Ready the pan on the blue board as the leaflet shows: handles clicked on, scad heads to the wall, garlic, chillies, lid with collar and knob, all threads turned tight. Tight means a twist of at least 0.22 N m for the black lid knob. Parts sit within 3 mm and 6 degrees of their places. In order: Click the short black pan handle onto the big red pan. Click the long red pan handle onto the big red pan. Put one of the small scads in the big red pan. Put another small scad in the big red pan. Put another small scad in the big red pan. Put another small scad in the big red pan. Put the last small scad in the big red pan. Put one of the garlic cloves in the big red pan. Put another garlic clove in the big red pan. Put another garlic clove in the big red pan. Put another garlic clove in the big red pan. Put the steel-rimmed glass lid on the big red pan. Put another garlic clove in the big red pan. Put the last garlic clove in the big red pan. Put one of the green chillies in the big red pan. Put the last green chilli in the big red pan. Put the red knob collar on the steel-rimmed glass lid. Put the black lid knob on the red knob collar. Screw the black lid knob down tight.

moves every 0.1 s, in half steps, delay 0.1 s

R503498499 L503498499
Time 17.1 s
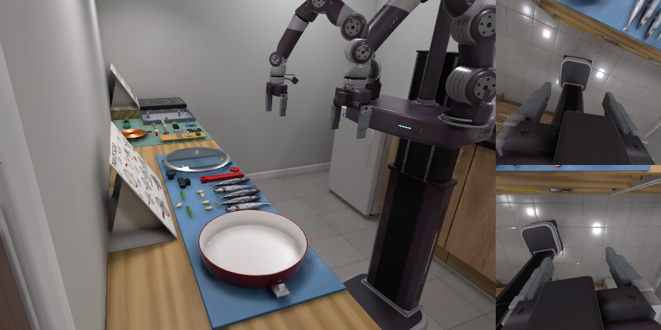C523 R532585601500600500448500585094e569471582 L575569480501600500448500586094e624462479

B503498499
B509492496
B519485492
B528477488
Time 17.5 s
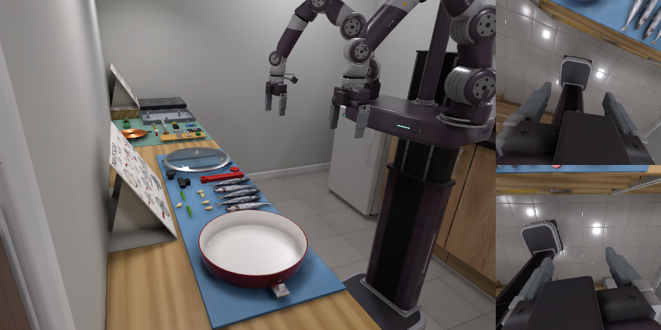C523 R531584602500600500449500586094e567471583 L573569481500600500449500586094e622462479

B536470484
B543464481
B548460479
B551458478
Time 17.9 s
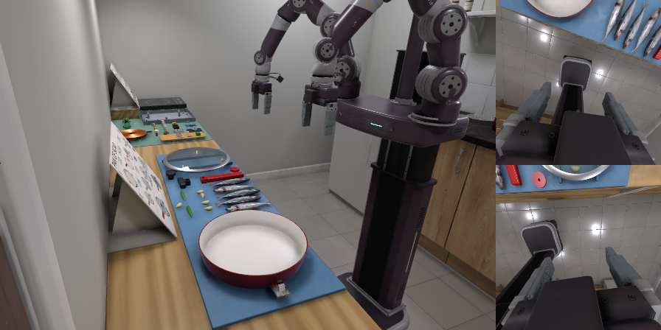C523 R513585611500600500453500588094e551471589 L550569488501600500453500588094e601462483

B552456477
B550458477
B548460479
B543464481
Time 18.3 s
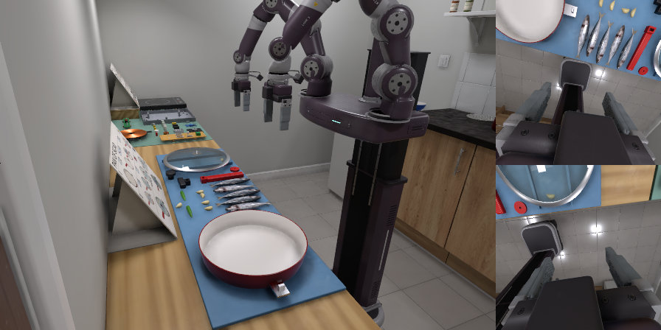C523 R491585624501600500459501591094e528471600 L519569499501600500459500591094e571462491

B538469484
B529476487
B521483491
B511491495
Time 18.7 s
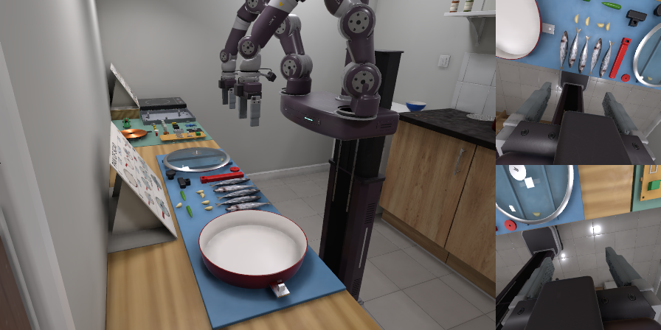C523 R477585634501600500463501593094e512470609 L499569508501600500463500593094e550462498

hold
hold
hold
hold
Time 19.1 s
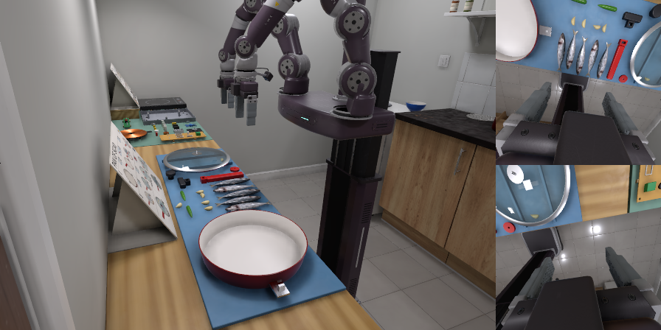C523 R476585635500600500463500593094e509470610 L498569509501600500464500593094e546462499

hold
R493500483 L511500485
R490498459 L531500462
R480496420 L558508424
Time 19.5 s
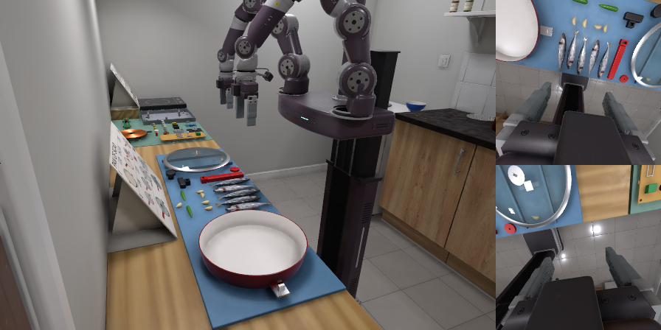C523 R475585633501600499463501593094e508471610 L499569507501600500464500593094e546462499

R469496387500500500460 L578520397
R462496370500500500460 L588534384
R457502366499500502460 L592542380
R455518366497500501477 L592546380
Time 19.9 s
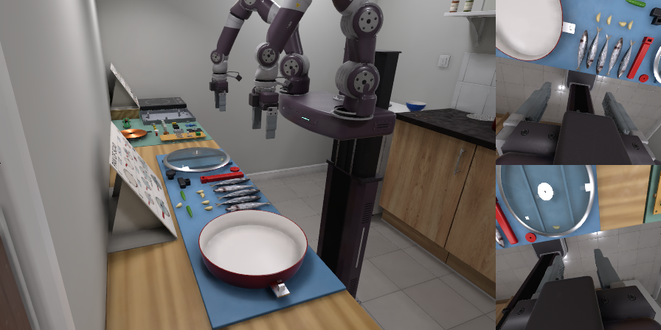C523 R468585611501600501463499593046e505469599 L515575486500600502464499593094e553459491

R455538366 L592548380
R457564366 L591548382
R457582366 L593548381
R458590364497502501500 L594548379494500498500
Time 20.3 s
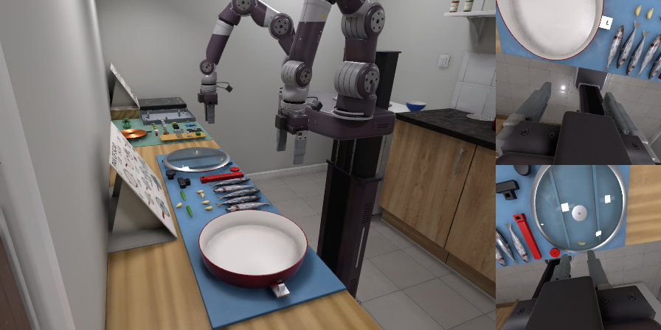C523 R459595583501600501463500593033e495475584 L533585462500600502464498593094e555462478

R458592364 L594548379
R458592364 L594548379
R458592364 L594548379
R459590369 L593546381
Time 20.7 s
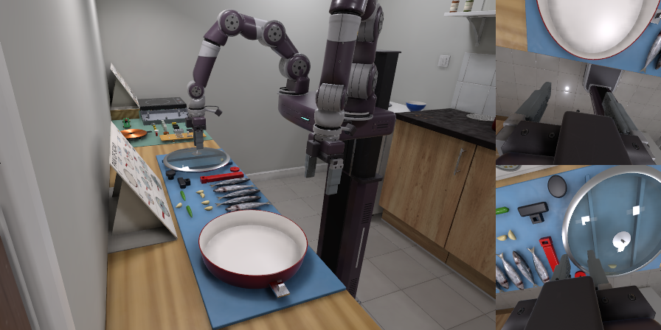C523 R450614555502600501464499593033e483492566 L551595437499600502464498593094e560469457

R463586381 L588544392
R473566414 L566534420
R484542451 L541522452
R491520482 L521508480
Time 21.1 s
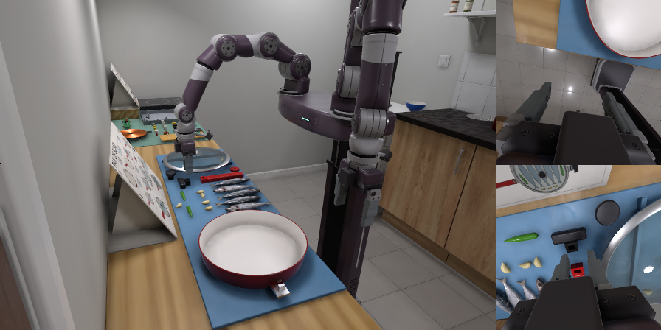C523 R444630534501600501464499593033e478513551 L566604418499600502464498593094e571479441

hold
hold
hold
hold
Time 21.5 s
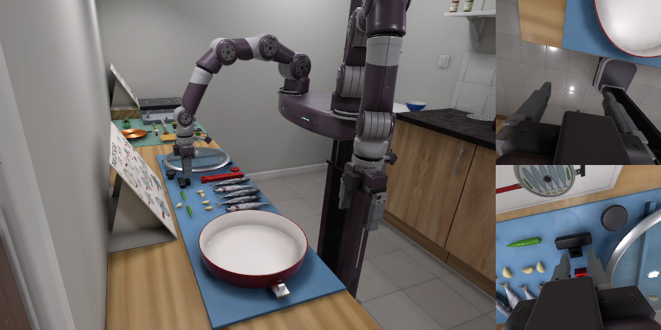C523 R443632533501600500464500593033e478516550 L567604416500600500464500593094e572480439

hold
hold
R501496503 L501496504
hold
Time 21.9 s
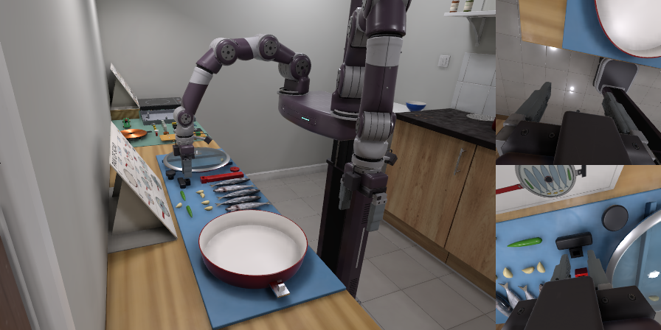C523 R443632532501600500464500593033e478516550 L567604416500600500464500593094e572481439

R501498503
hold
hold
R504508499
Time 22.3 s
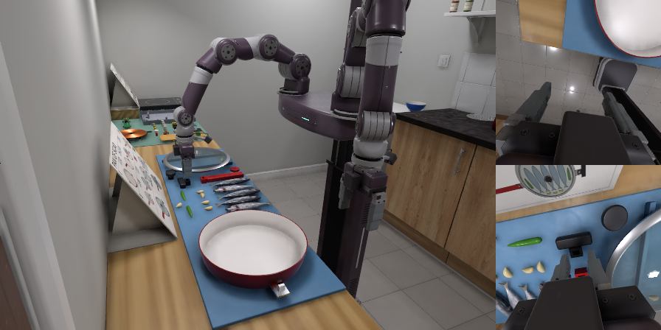C523 R443631532501600500464500593033e478516550 L567604416500600500464500593094e572480439

R509520499
R509532499
R504536501
R501530503500500500500
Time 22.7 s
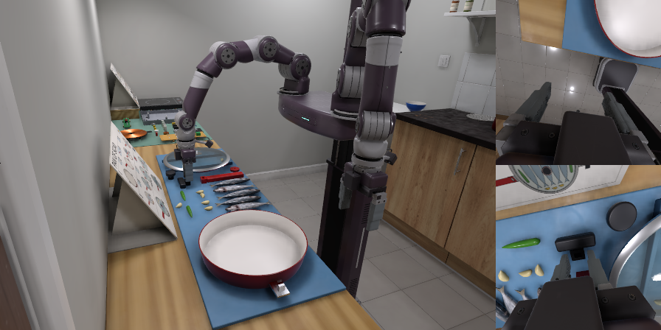C523 R444636532501600500464500593033e478519549 L567604416500600500464500593094e572480439

R501522504
R501512503
R499504502500500500479
hold
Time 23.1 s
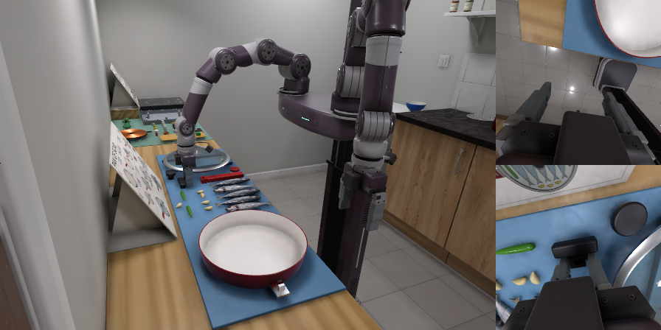C523 R444641532501600500464500593033e477524548 L567604416500600500464500593094e572480439

R501500503
hold
R504498501
R508486494500506500500
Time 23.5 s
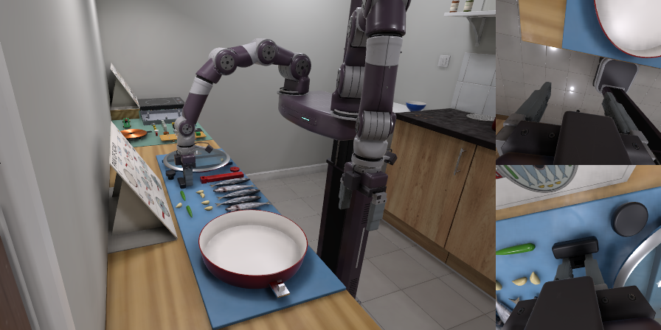C523 R444641532501600500464500593025e477524548 L567604416500600500464500593094e572480439

R517472480500516500500
R539454445500538500500
R563444411500560500500
R578448391500574500500
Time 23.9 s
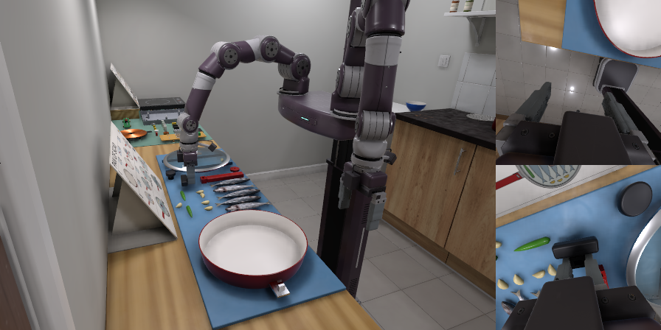C523 R449634524500600501482499598025e480519545 L567604416500600500464500593094e572480439

R585460380498580499500
R585478380498580499500
R585492380498582499500
R585498380498582499500
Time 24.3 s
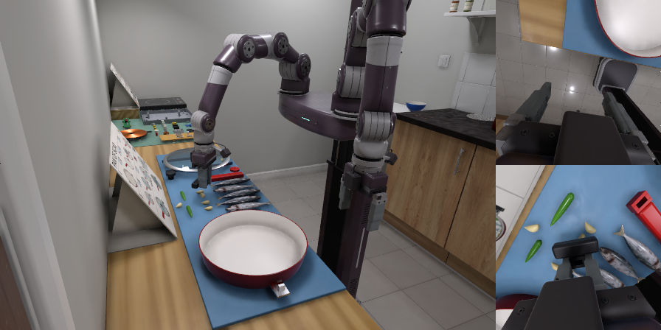C523 R466628500500600501538499592025e492512530 L567604416500600500464500593094e572480439

R586498379498584499500
R585498382497580501500
R581498387497576501500
R558498420498556499500
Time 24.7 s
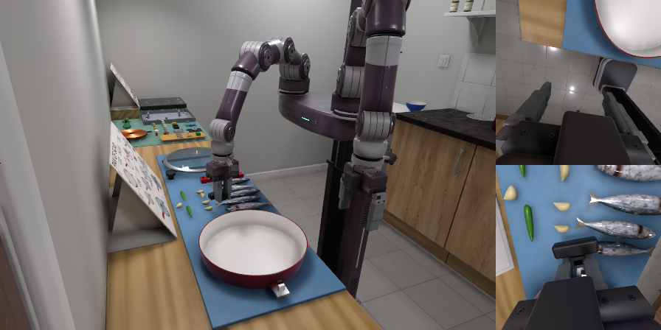C523 R484628475500600501583499555025e506517516 L567604416500600500464500593094e572480439

R534498452498534499500
R514500482498516499500
hold
R501498503 L501498503
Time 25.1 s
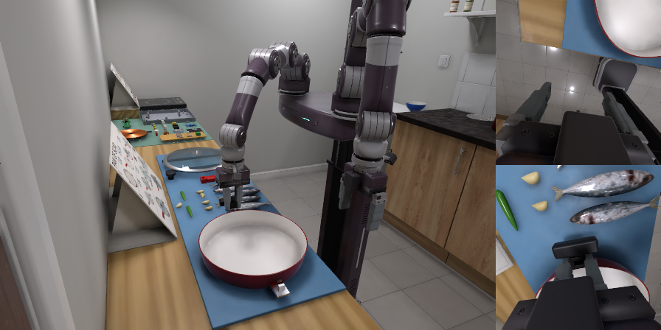C523 R490628466500600501593499536025e512522511 L567604416500600500464500593094e572480439

hold
hold
hold
R501504503
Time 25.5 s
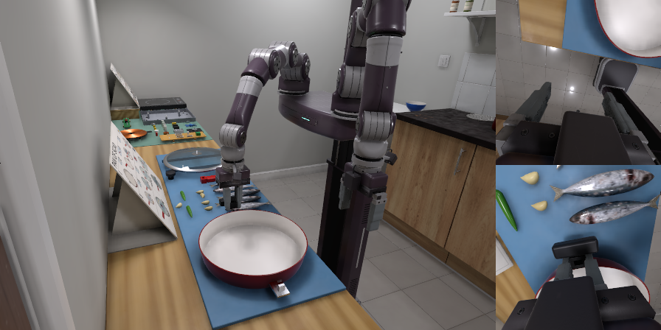C523 R490628466500600501593499536025e512522511 L567604416500600500464500593094e572480439

R503508503
R503510503
R503508503
R501510503
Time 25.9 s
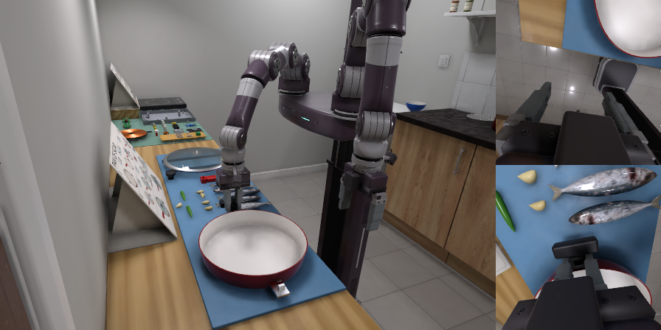C523 R490630466501600501593499536025e512524511 L567604416500600500464500593094e572480439

R501510503
R501506503
hold
hold
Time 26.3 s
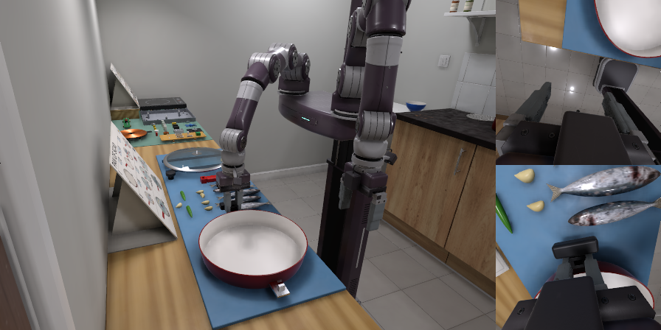C523 R491632466500600501593499536025e512526511 L567604416500600500464500593094e572480439

hold
R502506501
R502516501
R502518501
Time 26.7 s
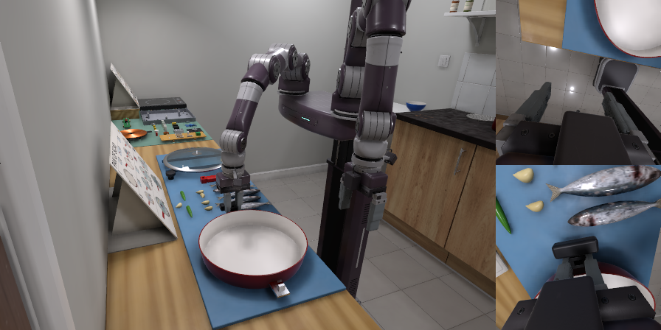C523 R491633466500600501593499536025e512526511 L567604416500600500464500593094e572480439

R502514501
R500510500
R500512500
R500512500
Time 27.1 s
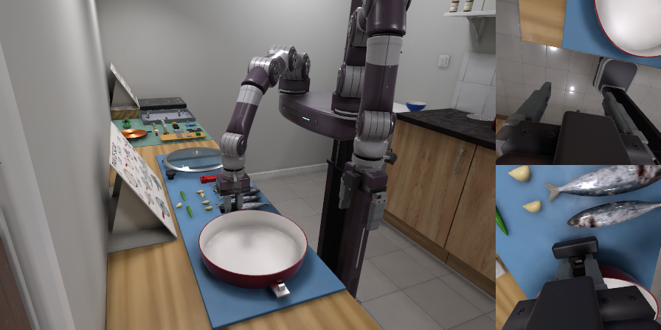C523 R491635466500600501593499536025e512529511 L567604417500600500464500593094e572480439

hold
hold
R502504501
R502498501
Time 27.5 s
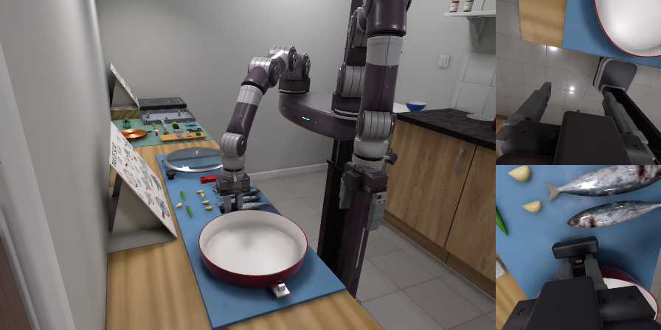C523 R491635466500600501593499536025e512529511 L568604416500600500464500593094e572481439

R502494501
hold
R502492501
hold
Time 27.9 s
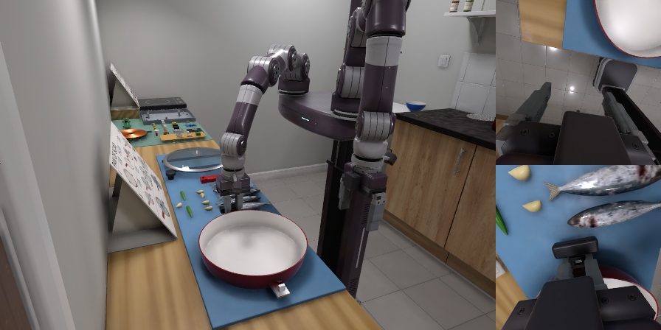C523 R491635466500600501593499536025e512528511 L567604416500600500464500593094e572480439

hold
R500496500500500500510
hold
R502496501
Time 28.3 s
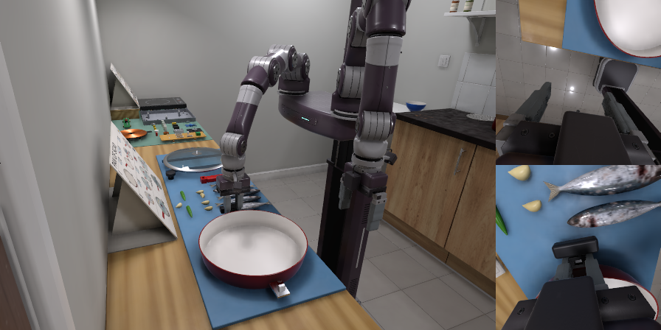C523 R490634466500600500593500536035e512528511 L567604416500600500464500593094e572480439

R503496505 L499498504
R502474507 L489498515
R499446516500496500500 L472498533
R498414550498486499500 L448498563
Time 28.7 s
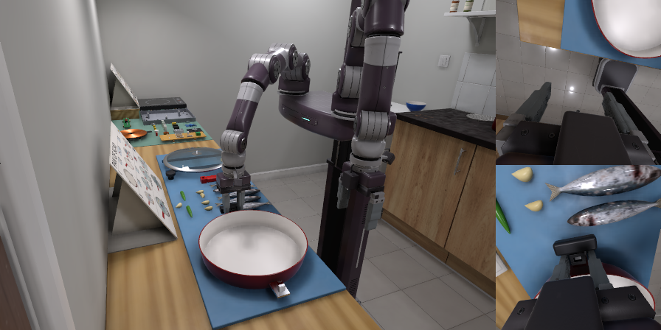C523 R491631466500600501593499536035e512526511 L566604418500600500463500593094e571480440

R497392592500476500500 L425498589
R498386623500468500500 L412500604
R498400640503462499500 L408506607499502502460
R500436647504460499500 L408516607501502503460
